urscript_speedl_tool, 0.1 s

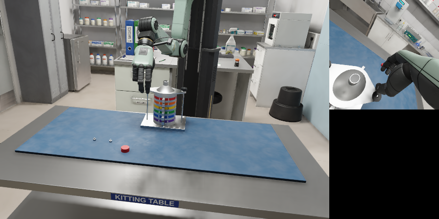R -62 312 999, 0 100 0, -12 0 -99, 44, tips 23 26 148, 31 89 150, 8 89 150, -13 48 80. Base. Camera 510, 2 38 92, 100 -4 0

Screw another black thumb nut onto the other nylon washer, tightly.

speedl(in_tool([-0.058, -0.069, 0.001, 0.00, 0.00, 0.00]), a=5)
rq_move(156)
set_thumb([0.000, 0.000, 0.000])
set_index([0.000, 0.000, 0.000])
set_middle([0.000, 0.000, 0.000])
set_ring([0.000, 0.000, 0.000])
set_base([0.000, 0.000, 0.00])
